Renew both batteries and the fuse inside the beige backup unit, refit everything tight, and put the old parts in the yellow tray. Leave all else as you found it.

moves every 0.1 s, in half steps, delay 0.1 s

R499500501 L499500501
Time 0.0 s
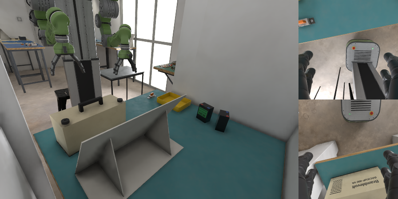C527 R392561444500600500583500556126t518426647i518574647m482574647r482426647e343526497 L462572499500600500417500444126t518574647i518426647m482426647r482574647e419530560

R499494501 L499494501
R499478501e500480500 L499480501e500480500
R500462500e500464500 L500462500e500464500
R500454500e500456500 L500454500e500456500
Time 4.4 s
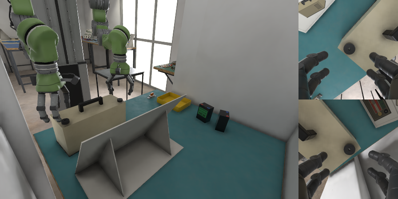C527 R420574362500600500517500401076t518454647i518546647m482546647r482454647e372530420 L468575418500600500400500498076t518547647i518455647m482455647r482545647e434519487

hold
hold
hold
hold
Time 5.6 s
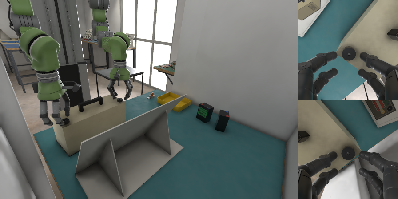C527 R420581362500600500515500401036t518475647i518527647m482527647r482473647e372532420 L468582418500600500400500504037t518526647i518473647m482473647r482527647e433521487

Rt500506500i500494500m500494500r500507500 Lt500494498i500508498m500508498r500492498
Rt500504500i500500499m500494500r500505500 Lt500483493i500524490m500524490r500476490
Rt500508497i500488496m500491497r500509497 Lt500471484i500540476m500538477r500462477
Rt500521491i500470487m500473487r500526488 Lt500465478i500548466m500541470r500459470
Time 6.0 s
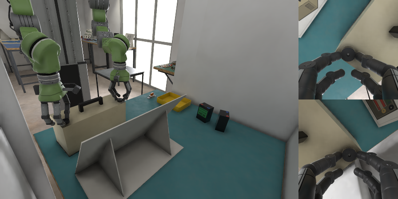C527 R420583362500600499514499401024t518482647i518523647m482517647r482482647e371534421 L468583418500600500400500506022t518518646i518481646m482492642r482508642e433522487

Rt500529484i500457476m500463477r500537478 Lt500465479i500547467m500531477r500469477
Rt500525487i500462480m500475485r500524486 L500498500t500465479i500548467m500532477r500468477
Rt500521490i500468485m500485492r500515492
Rt500517492i500472488m500489495r500511495
Rt500515493i500474490m500491496r500508496
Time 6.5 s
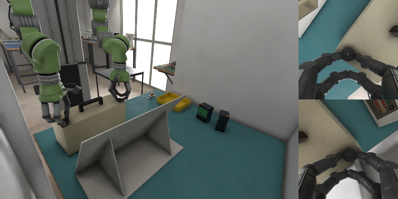C527 R420583362500600499514499401021t519484646i518521647m482505642r482494642e371534421 L468584418500600500400500506019t518517645i518482645m482495640r482505640e433522487

Rt500514494i500476491m500493497r500507497
Rt500513494i500478492m500494497r500506497
Rr500505497
R499498498500474500500t500513495m500495498 L494496499500474500500
R502498492500426500500t500514494m500494497r500506497 L487496499500426500500
R507498488501390502500t500516493i500475490m500492496r500509496 L481496496498390501500
R511498488501378502500m500491495 L481496494499378498500
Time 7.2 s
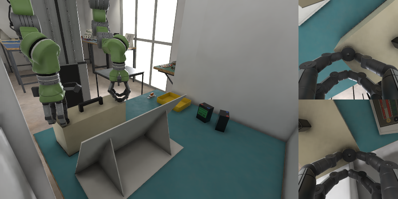C527 R421583361500600499547499412021t519484646i518521647m482505642r482493642e372533421 L466583418500600500404500473019t518517645i518482645m482495640r482505640e433523488

R516498491500378500500 L486496490500376500500
R517498496502376499500i500474490r500509496 L489496488500376500500
R520498501500376500500 L494498485499376498500
R521498505500376500500 L499498484499374498500
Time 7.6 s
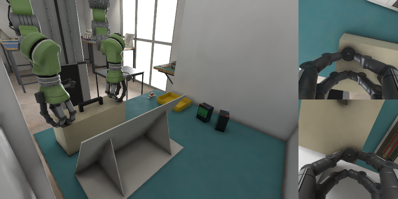C527 R424583358500600500598500480021t519484646i518521647m482505642r482493642e374529418 L462583415500600500459500409019t518517645i518482645m482495640r482505640e432526486

R520498511500376500500e511480498 L503496486497374499500
R517498515500376500500e509480499 L508496487498374501500
R516498520500376500500e507482503 L512496492500374500500
R511498524500376500500e506486505 L515496494500376500500
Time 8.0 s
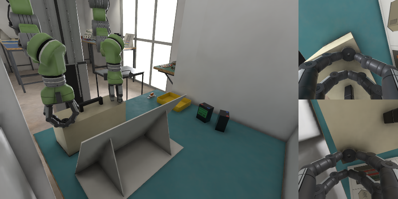C527 R428583358501600500577500564021t519483646i518520647m482505642r482494642e376526417 L463583410500600500546500411019t517518645i518482645m482495640r482505640e433528483

R508498526500376500500e503486508 L518498498500374500500
R503498529498376501500t500518492m500490495r500510495 L519498504500374500500i499546468
R498498528498378501500 L520498508500374500500
R495498528501378502500t500519492m500489495r500511495 L518498512500374500500t502465480i499546469m500531478r500469478
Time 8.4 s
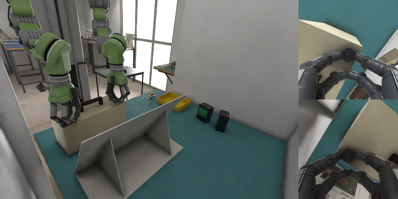C527 R430583362500600499499501600021t519482647i518519646m482505642r482494642e376523419 L466583408500600499598500479019t517518645i518482645m482495640r482505640e435529480

R489498527501376502500t500520491i500475489m500489494r500512494 L517498518501376502500i499546469
R485498525500376500500 L515498521501376502500i498546468
R480498521500376500500 L510498525503374501500i498546468
R478496517500376500500 L506498527501374502500t501467481i498546469m500530479r500470479
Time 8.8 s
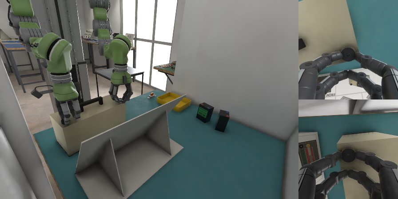C527 R428583366500600500422500562021t519483647i518520646m482505642r482494642e374521422 L471583409500600499578500563020t518517645i518482646m482495640r482505640e436531479

R477498513500376500500 L502498528501374502500t501467482i498545470m500529480r500471480
R477498509500376500500e494480502 L497498531501374502500t501468482i498545470
R478498503501376502500e496478498 L491498530501376502500t501469483i498545471m500528481r500472481
R477498499501378502500e497478495 L486498526499378503500i498545471
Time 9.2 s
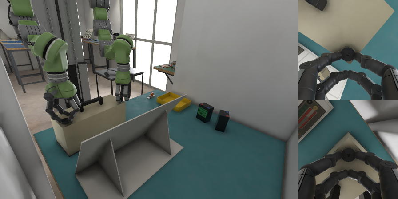C527 R424583367500600500403500478021t519483646i518520646m482505642r482494642e371518425 L473583413501600499499501600020t518516645i518481646m482495641r482505641e437534481

R479498495500378500500 L484498523499378503500t500471484i498544472m500527482r500473482
R483496490500376500500i501473488m500488494 L479498519499376503500t500471485i498544473
R487498492500402500500 L480498514501402502500i498543473m500527483r500473483
R493498497500450500500 L487498506501450502500i498543473m500526483r500474483
